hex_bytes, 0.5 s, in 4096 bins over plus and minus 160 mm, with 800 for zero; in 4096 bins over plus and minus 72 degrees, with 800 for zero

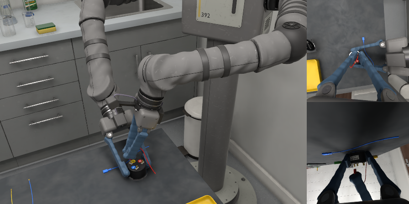R -67 626 624, 40 57 -72, 87 0 49, 50. L -80 569 621, -34 94 -6, -18 -1 98, 3. Camera 647, -2 55 84, 100 3 0

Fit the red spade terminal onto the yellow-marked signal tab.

800800800800800800ACC7E27FA845800800800FFF
